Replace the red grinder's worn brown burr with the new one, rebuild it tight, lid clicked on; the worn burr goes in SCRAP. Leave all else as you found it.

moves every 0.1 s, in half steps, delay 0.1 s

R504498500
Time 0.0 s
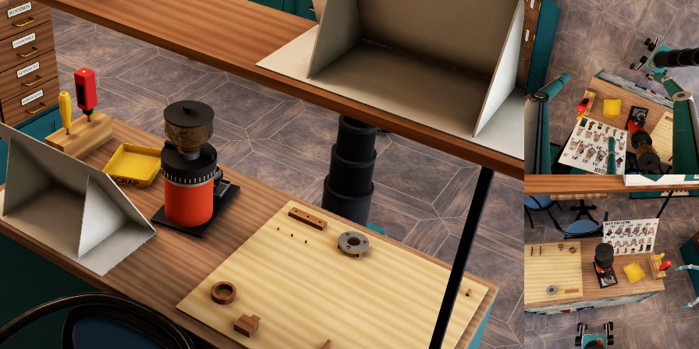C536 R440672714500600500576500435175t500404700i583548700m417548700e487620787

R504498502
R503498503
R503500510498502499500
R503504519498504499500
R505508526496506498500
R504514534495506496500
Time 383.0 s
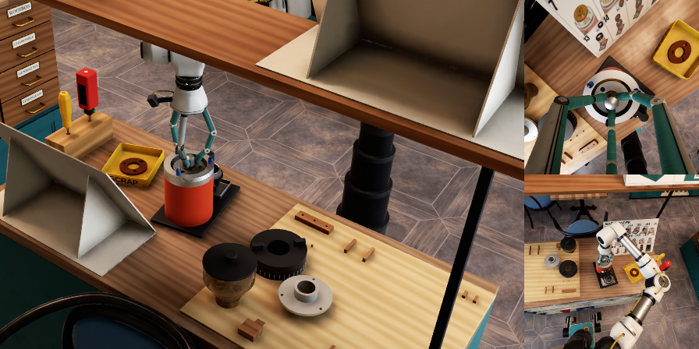C536 R470749601500600500535500594019t500484698i514507699m486508699e459692688

R504496500500654500500
R506496502500654500500
R506496500500654500500
R506496500500652500500t500516495i477489491m520488492
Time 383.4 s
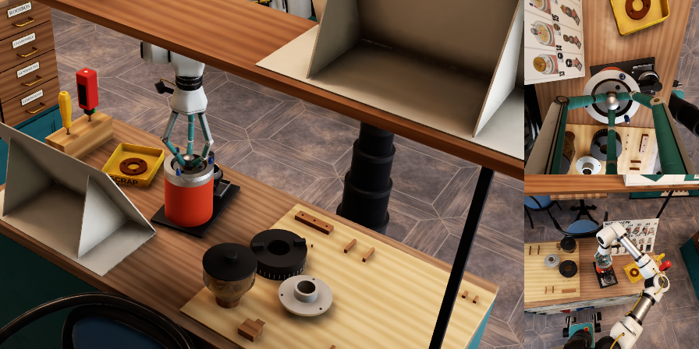C536 R470749601500600500596500529019t500484698i514507699m486508699e459694687

R504496500500652500500
R504496500500652500500
R504496500500654500500
R504496500500654500500
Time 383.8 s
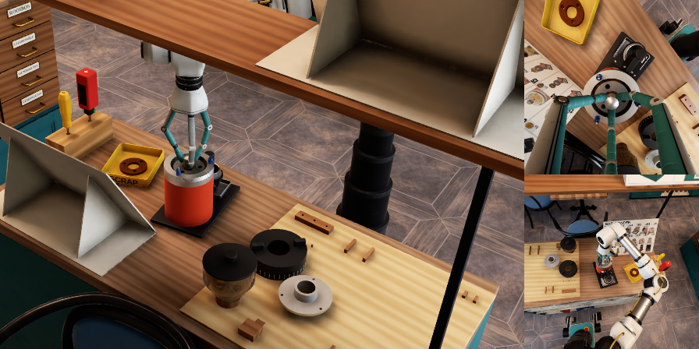C536 R470749601500600500591500459019t500484699i514507699m486508699e459696687

R504496500500646500500t500515495i478490491m519490492e501506503
R504496500500608500500
Ri479491492
hold
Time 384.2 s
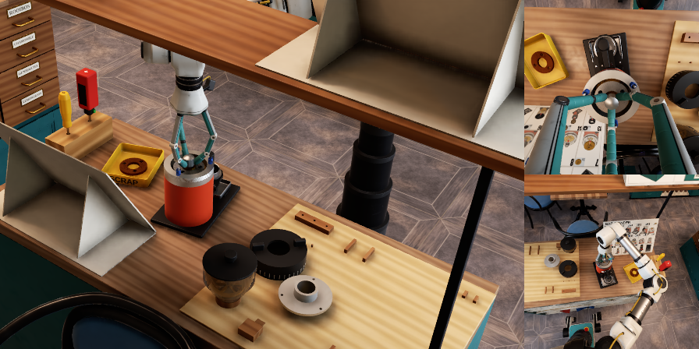C536 R470749601500600500539500408019t500484698i514507699m486508699e460697687

hold
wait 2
Rt500512496i484492494m515492494
R504496500500494500500t500504499i494497498m505497498
R504496500500476500500t500499500i501500500m499500500
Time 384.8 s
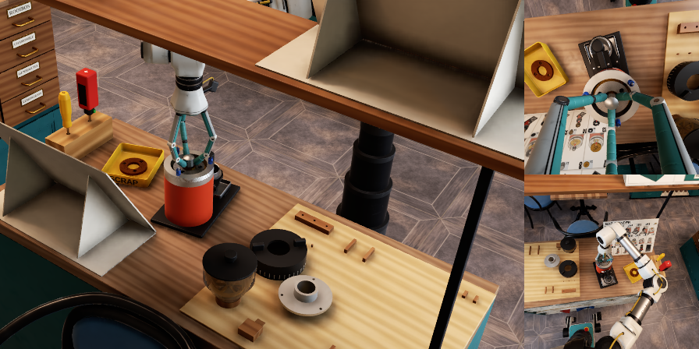C536 R470749601500600500536500407020t500484699i514507699m485508699e460697687

R504496500500452500500t500499500i501501500m499501500
R504496502500418500500t500499500i502501500m499501500
R504496502500390500500t500499500i502501500m499502500
R502498501500372500500t500497500i503502500m498502500
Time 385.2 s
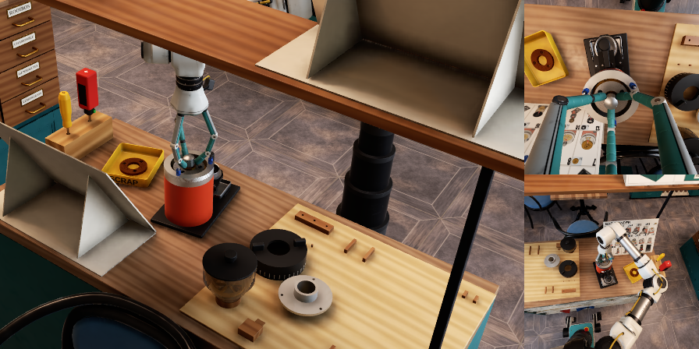C536 R470749601500600500554500416024t500481699i515508699m483509699e460696686

R502498501500364500500
R502498501499360502500
R504498502499358502500i502501500m499501500
R504496502499358502500t500499500
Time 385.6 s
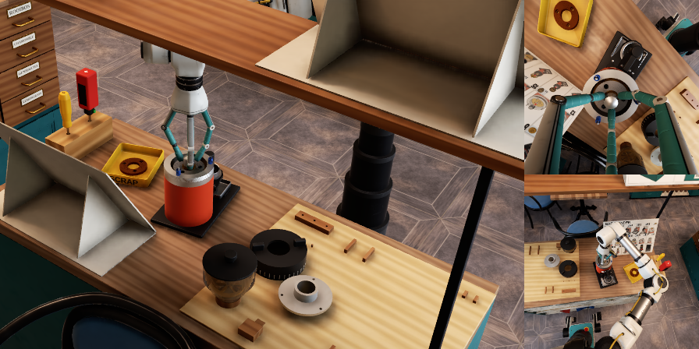C536 R470749601500600500598500480030t500478699i518510699m481511699e459695687

R504496502500358500500m499501500
R502496501500356500500i501501500
R502498501500356500500
R502498501500356500500t500499500
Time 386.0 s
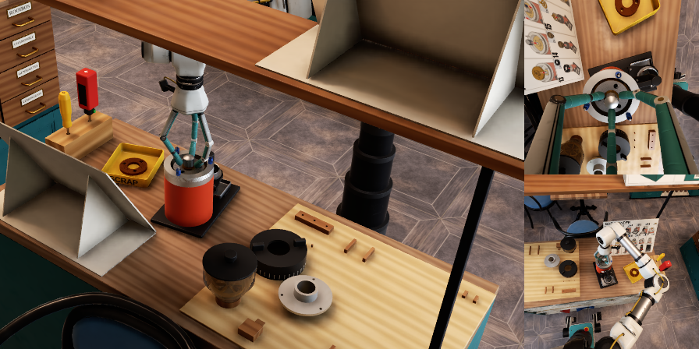C536 R470749601500600500589500545033t500477699i520511699m480512699e459694687

R504498502500358500500
R504498502500358500500
R504498502499358502500
R502496501499358502500
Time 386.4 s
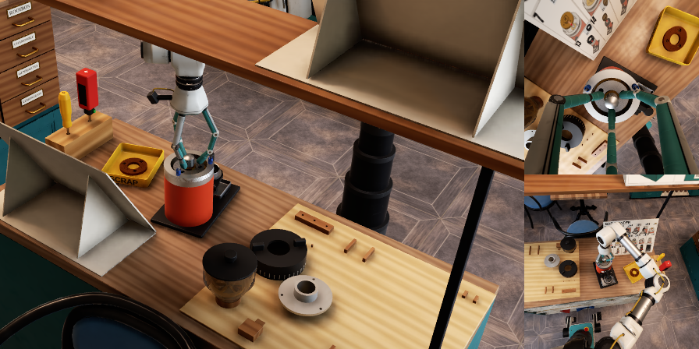C536 R470749601500600500533500594034t500476699i520512699m480512699e459693687

R502496501499358502500
R503496499500358500500
R504498500500356500500
R504498500500356500500
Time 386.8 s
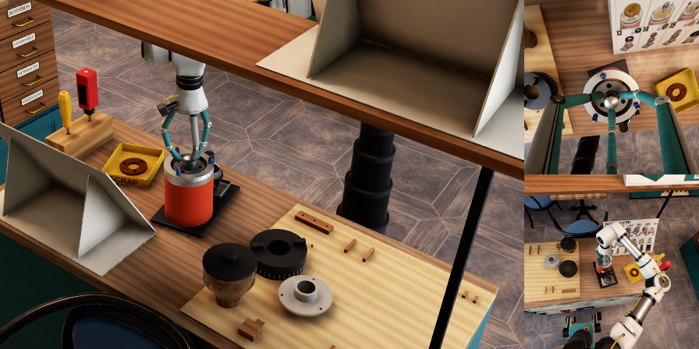C536 R470749601500600500450500587034t500476699i520512699m480512699e459692688

R504498502500356500500
R504496502500358500500
R502496501500358500500e498488506
R502496501500358500500
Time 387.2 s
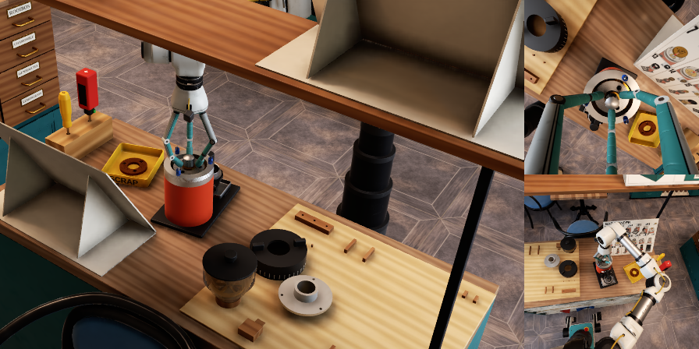C536 R470749601500600500404500528034t500476699i520512699m480512699e459691688

R502498501500358500500
R504498502500358500500
R504498502500358500500
R504496502500358500500
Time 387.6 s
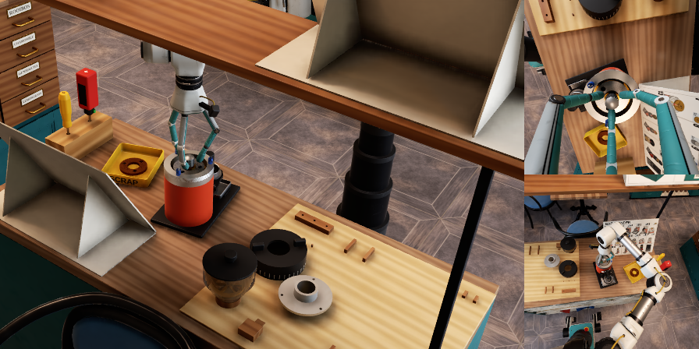C536 R470749601500600500407500462034t500476699i520512699m480512699e458689688

R503496499499364502500
R503496499499400502500
R503498499500440500500
R504498502
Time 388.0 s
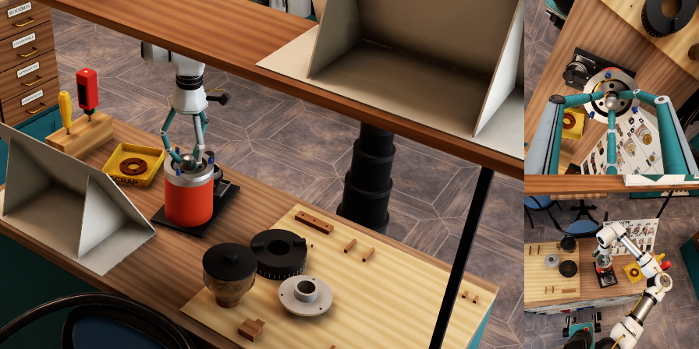C536 R470749601500600499459499409034t500476699i520512699m480512699e458689688

hold
hold
hold
R502498501499502502500t500502500i498499500m502499500
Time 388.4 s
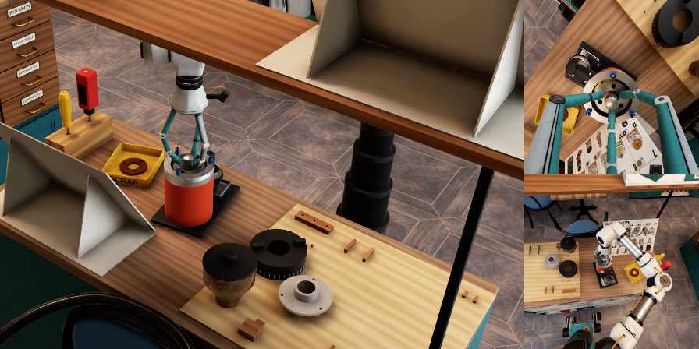C536 R470749601500600500465500406034t500476699i520512699m480512699e458689688

R502498501499504502500t500504500i496498500m504498500
Rm504498500
R504496502500508500500t500504500i497498500m504498500
R504496500500526500500t500504500i497498500m503498500
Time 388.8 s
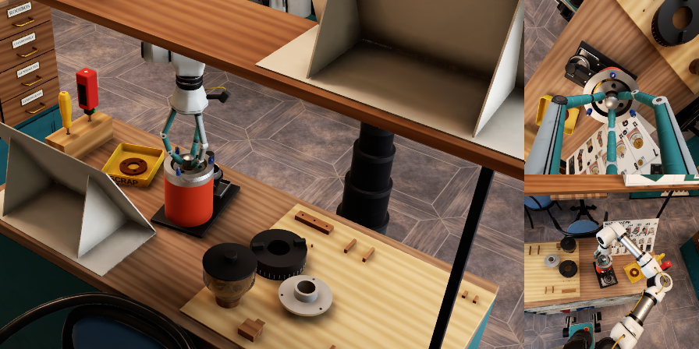C536 R470749601500600500464499407025t500481699i516510699m484510699e458689688

R504496500500552500500t500504499i494497498m506496498
R504498500500588500500t500509497i487492495m514491495
R504498500500618500500t500512496i484491494m517489493
R504498500500638500500t500511496
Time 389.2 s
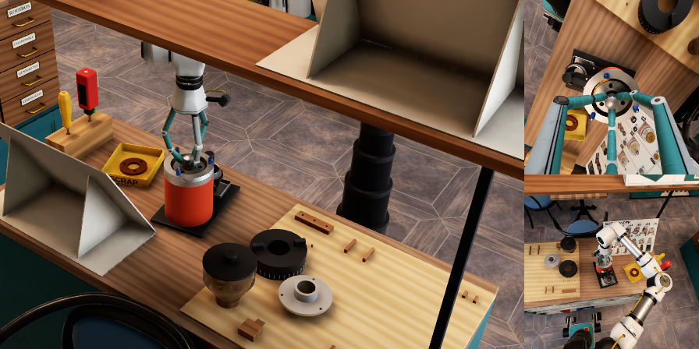C536 R470749601500600500432500427020t500484698i514508699m486509699e458689688

R504496500500648500500i484492494
R504496500500652500500
R504496500500652500500e499500502
R504496500500652500500t500512496i482490493m519489492
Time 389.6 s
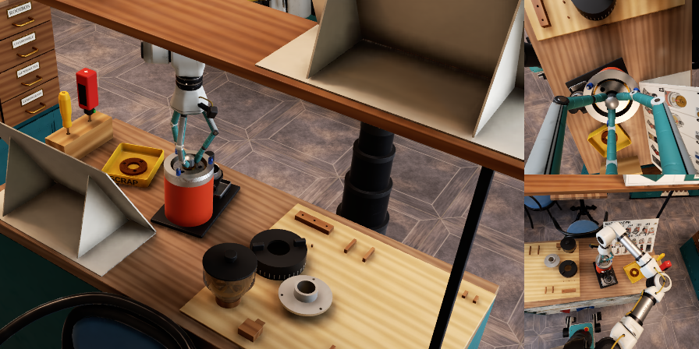C536 R470749601500600500401500488020t500484698i514508699m486508699e459690688

R504496502500652500500t500514495i479488491m521487491
R504496502500654500500t500516494i476487490m523486489
R504496502499654502500
R504496502499654502500
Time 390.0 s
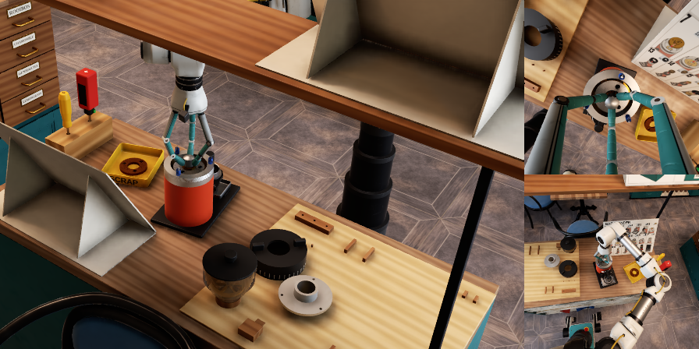C536 R470749601500600500423500564019t500484698i514508698m487508699e459690688

R504496502499654502500
R502496501500654500500
R502496501500654500500t500514495i478490491m519488492
R502496501500652500500t500512496i481491492m517490493
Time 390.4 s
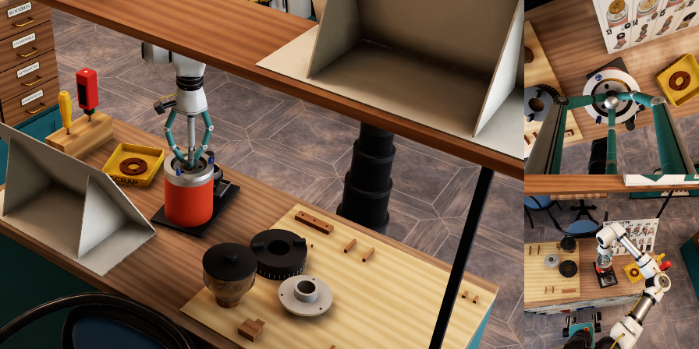C536 R470749601500600500505500600019t500484698i514507698m487508698e459692688

R504496502500652500500i482492493m516491493
R504496502500652500500t500514495i480490492m519489492
R504496502500654500500t500511497i484493494m515492494
R504496502500654500500t500513496i481491493m517490493
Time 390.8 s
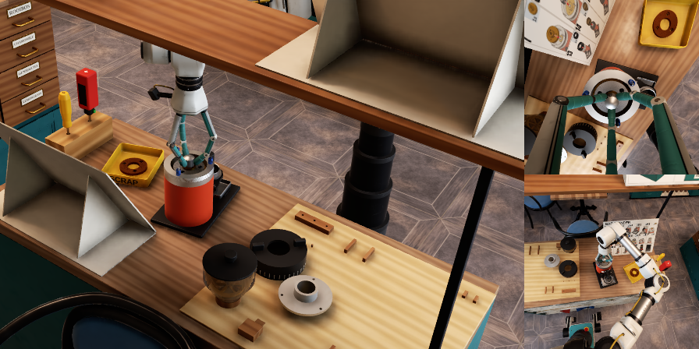C536 R470749601500600500576500565019t500484698i514507698m486508699e459694687

R504496502500654500500t500515495i478490492m520489492
R504496502500654500500t500517494i476488490m523487490
R504496502500652500500
R504496502500652500500e501504503
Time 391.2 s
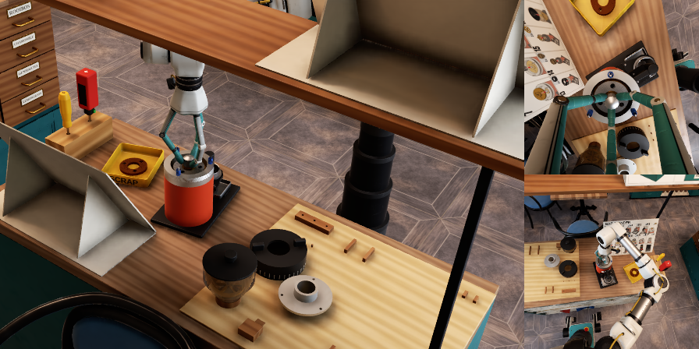C536 R470749601500600500599500488019t500484698i514507698m486507699e459695687

R504496502500652500500m523488490
R504496502500654500500
R506496502500646500500t500514495i480490492m519490492
R506496502500608500500t500516495i478489491m522488491
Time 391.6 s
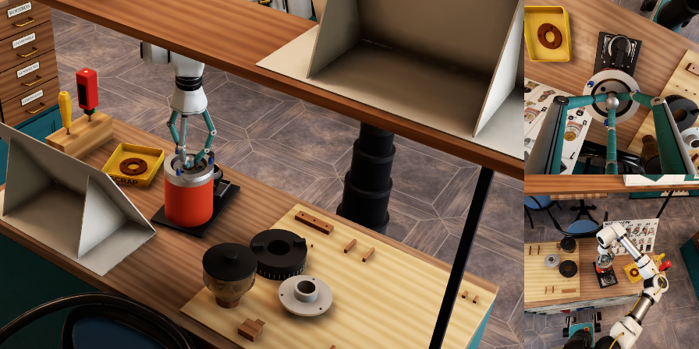C536 R469749601500600500567500426019t500484698i514507698m486508699e460696687

Rt500517494i476488490m523487490
R504496500500526500500
Rt500516494
hold
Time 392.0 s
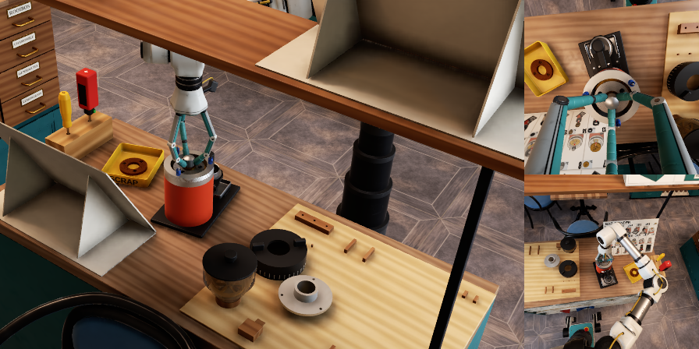C536 R469749601500600500536500407019t500484698i514508698m486508699e460697687

Rt500513496i480490492m520490492
Rt500507498i488494496m512494496
R506496500500498500500t500503499i496498499m504498499
R506496500500494500500t500500499i501500500m499500500
R504496502500476500500t500499500i501501500m499500500
R504496502500452500500t500499500i501501500m499501500
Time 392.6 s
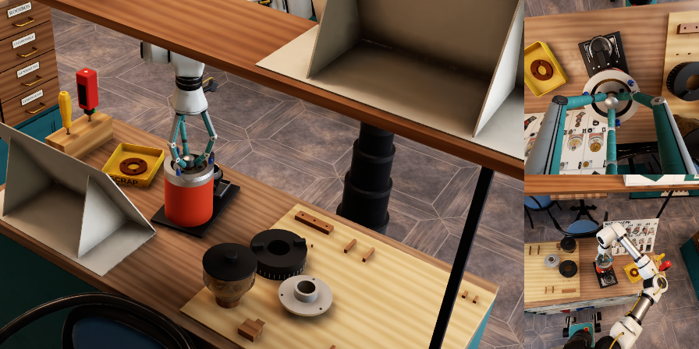C536 R470749601500600500539500408023t500482698i515509699m484508699e460697687

R504496502499418502500t500499500i502501500
R504498502499390502500t500498500i502501500m499502500
R502498501499372502500m500501499
R502498501502364501500i502501500m498502499
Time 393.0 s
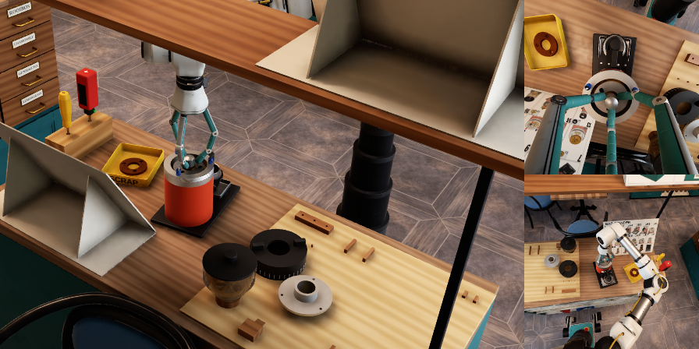C536 R470749601500600499573500431027t500480698i517510699m483510699e460696687

R502498501502360501500t500499501i502501500m498501500
R503498499502358501500t500498501i502501501m498501501
R503498499500358500500t500498501
R502496501500358500500i501501500m499501500
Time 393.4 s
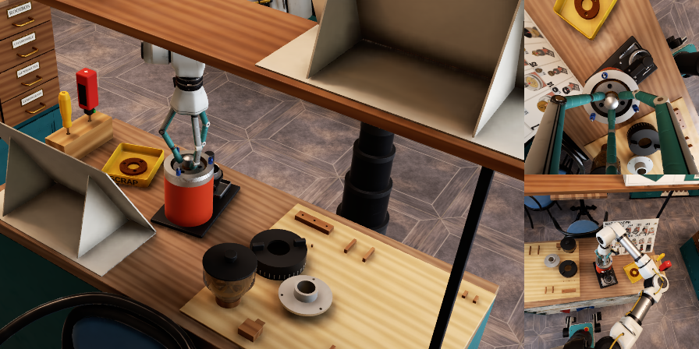C536 R470749601500600500600500508032t500478699i520511700m480511699e459695687

R504496502500358500500t500499500
R504496502500356500500t500499500
R504498502500356500500
R504498502500356500500
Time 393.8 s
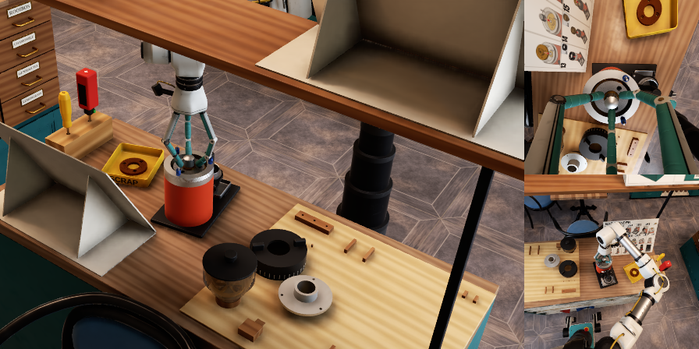C536 R470749601500600500566500575034t500477699i520512699m480512699e459693687

R502498501500358500500
R502496501500358500500
R503496499500358500500
R504496500500358500500
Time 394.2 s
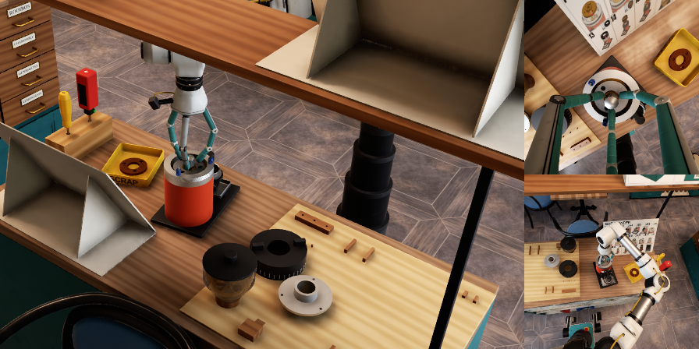C536 R470749601500600500495500600034t500477699i520512699m480512699e459692687

R504498502500358500500
R504498502500358500500
R504498502500358500500
R504498500498356499500
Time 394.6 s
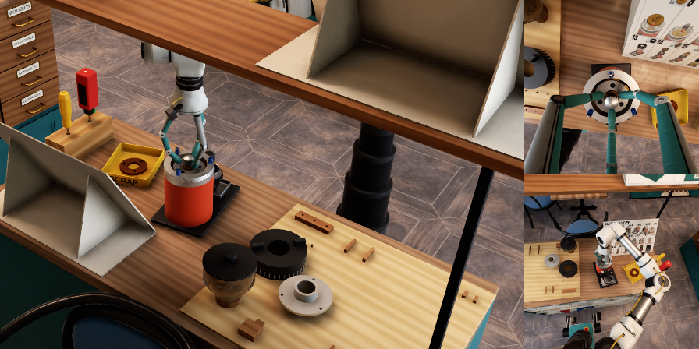C536 R470749601500600500428499569034t500477699i520512699m480512699e459691688

R503496499500356500500
R502496501500356500500e497488507
R502496501500358500500
R504498502500358500500
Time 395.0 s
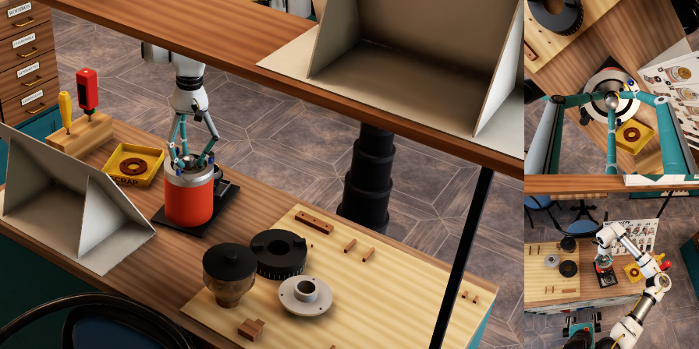C536 R470749601500600500400500509034t500477699i520512699m480512699e459690688

R504498502500358500500
R504498502500358500500
R502498501500358500500
R502496501500364500500
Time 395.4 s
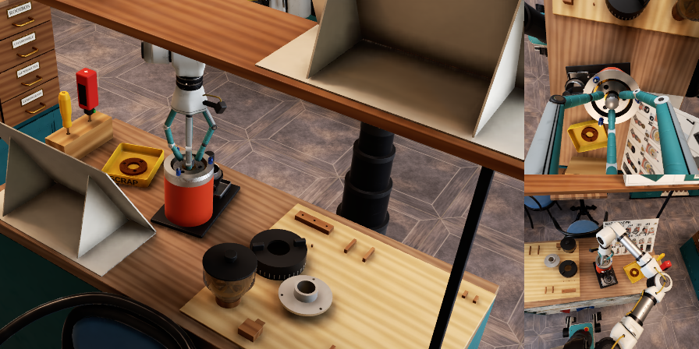C536 R470749601500600500428500431034t500477699i520512699m480512699e458689688

R502496501500400500500
R504498502500440500500
R504498500
hold
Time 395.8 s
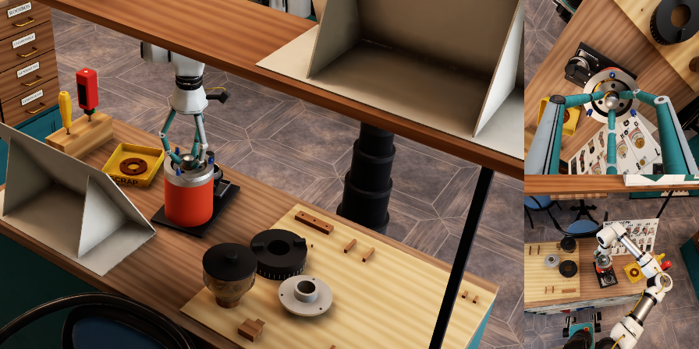C536 R470749601500600500464500407034t500477699i520512699m480512699e458689688

hold
hold
R502498501500502500500t500502500i498499500m502499500
R502498501500504500500t500504500i497498500m503498500
Rt500504500i497498500m503498500
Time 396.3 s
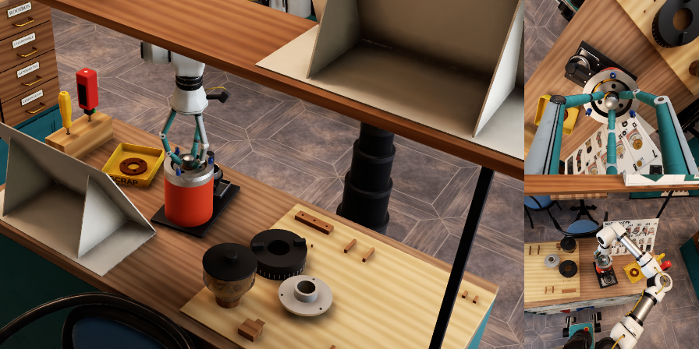C536 R470749601500600500465500406031t500478699i519511699m481511699e458689688

R504496502500508500500t500504500i497498500m503498500
R504496502500526500500t500503500i497498500m503498500
R504496502500552500500t500503499i496498499m504498499
R504498502500588500500t500509497i490494496m511494496
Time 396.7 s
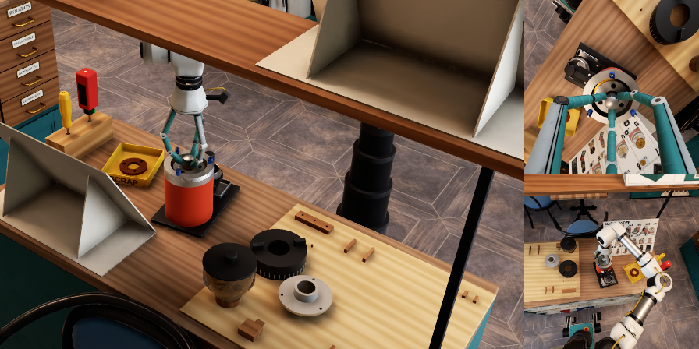C536 R470749601500600500458500409023t500482699i515509699m484509699e458689688

R504498500500618500500t500512496i485492494m514491494
R504498500500638500500t500513496i483491494m515490494
R503496499500648500500i483492494
R503496499500652500500m514489494
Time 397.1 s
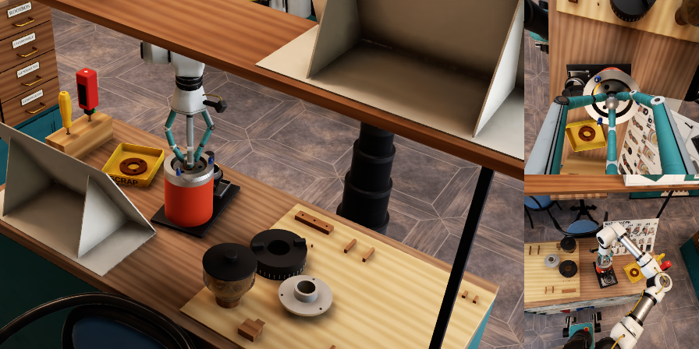C536 R470749601500600500409500458020t500484699i514507698m486509698e458690688

R502496501500654500500i483493494e500498500
R502496501500654500500t500514495i481492493m517488493
R504496502500652500500t500516494i478490491m520487491
R504496502500652500500t500518493i476489490m522485490
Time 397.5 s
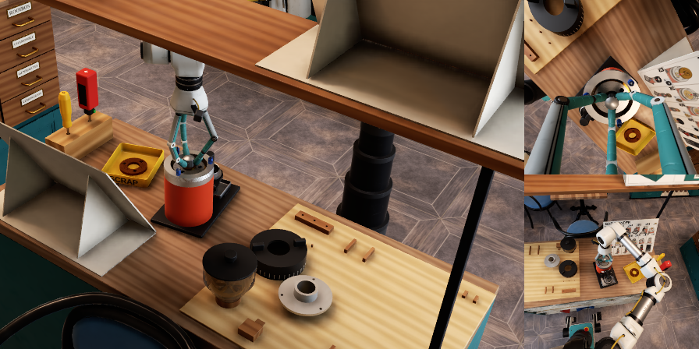C536 R470749601500600500408500538019t500484698i514507698m486509698e458690688

R504496502500652500500t500515495i479491492m518487492
R504496502502654501500t500516494i477490490m520485491
R503496503502654501500t500517494i475489490m522484490
R503496503502654501500
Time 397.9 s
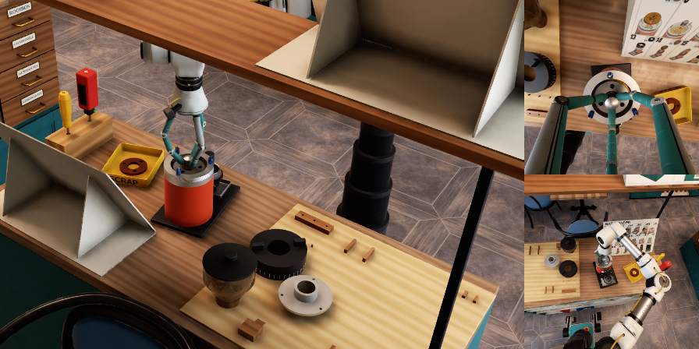C536 R470749601500600500465500594019t500484698i514507698m486509698e459691688

R504496502500654500500
R506496502500652500500
R506496502500652500500
R506496502500652500500
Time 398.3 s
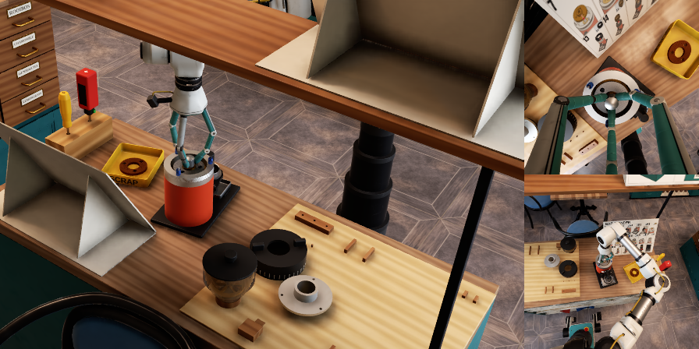C536 R469749601500600500544500590019t500484698i514506698m486508698e459693688

R506496500500654500500i476491490
R506496500500654500500
R506496500500654500500
R506496500500652500500
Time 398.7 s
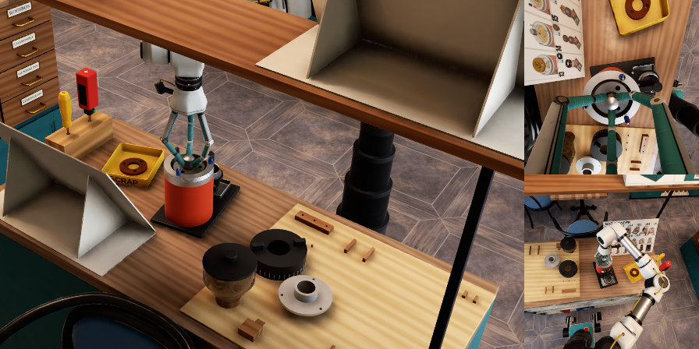C536 R469749601500600500596500528019t500484698i514507698m486508698e459694688

R504496500500652500500
R504496500500652500500
R504496500500654500500
R504496500500654500500i475492490m522484490e501506503
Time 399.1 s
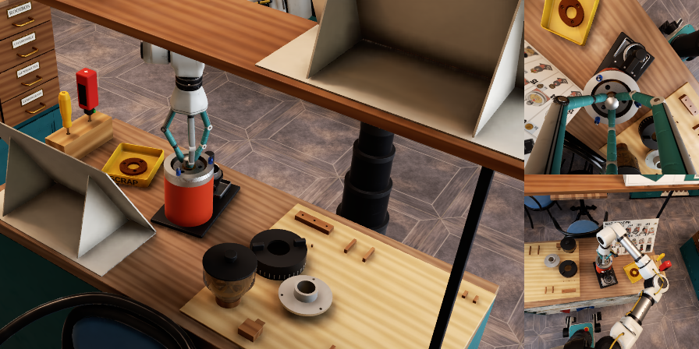C536 R470749601500600500586500450019t500484698i514507698m486508698e460696687

R504496500500646500500
R504496500500606500500
R503496499500562500500
R503496499t500514495i480493492m519487492
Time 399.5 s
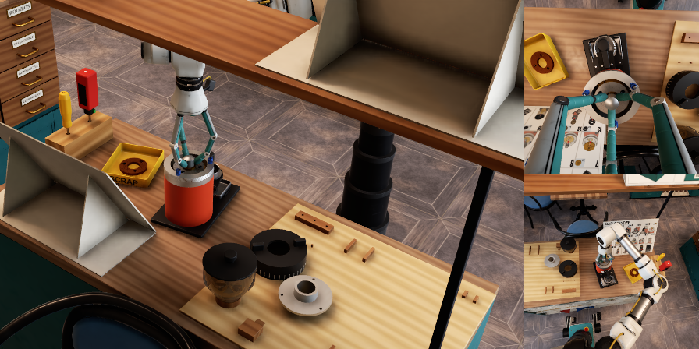C536 R470749601500600500539500408019t500484698i513508698m485508698e460697687

Rt500511497i483495494m515489494
Rt500513496i481493493m518488493
Rt500516494i478492491m520487491
Rt500513496i483493494m517490494
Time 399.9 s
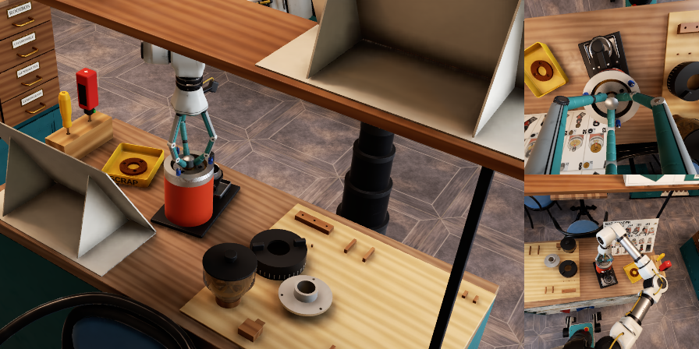C536 R470749601500600500536500407019t500484698i513508698m485507698e460697687

Rt500504499i494497498m506497498
R503496499500494500500t500499500i501500500m500501500
R503496499500476500500t500498500i501500500m499501500
R504498500500452500500t500498500i501501500m499501500
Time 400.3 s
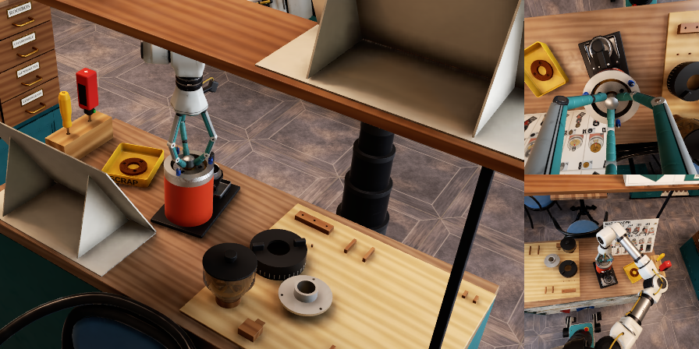C536 R470749601500600500537500407023t500482699i514509699m484508699e460697687

R504498502500418500500t500498500i502501500m498502500
R504498502500390500500t500498500m498502500
R504496502499372502500i503501500
R502498501499364502500t500498500i503501500m499501500
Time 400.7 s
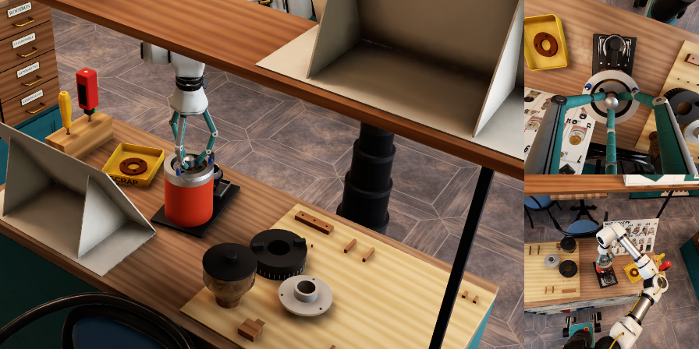C536 R470749601500600500573500431028t500479699i516510699m481510699e460696687

R502498501499360502500m499502500
R502498501500358500500t500498501i502501501
R504496502500358500500m499501501
R504496502500358500500
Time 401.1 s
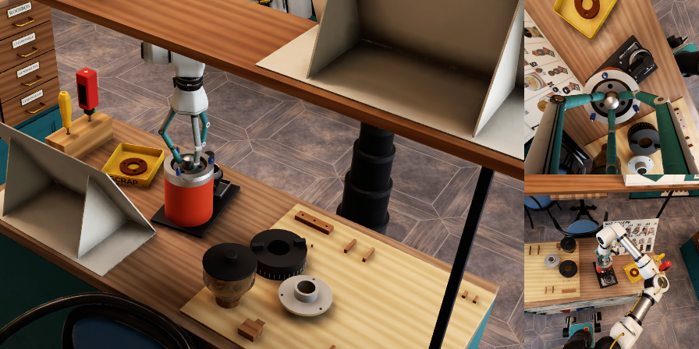C536 R470749601500600500600500508033t500477700i520512700m480512699e459695687

R504498502500356500500
R504498502500356500500
R502498501499356502500
R502496501499358502500
